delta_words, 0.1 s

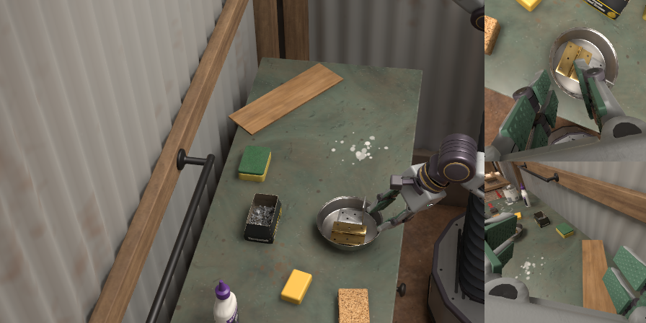R 203 1119 1746, -65 34 -68, -58 35 73, 112. L 206 1316 1152, -55 82 14, -39 -40 83, 33. Camera 1434, -5 70 71, 100 8 0

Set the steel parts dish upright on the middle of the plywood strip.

R right 0 tipaway 0 L right 2 down 7 near 3 ccw 1 tipright 1
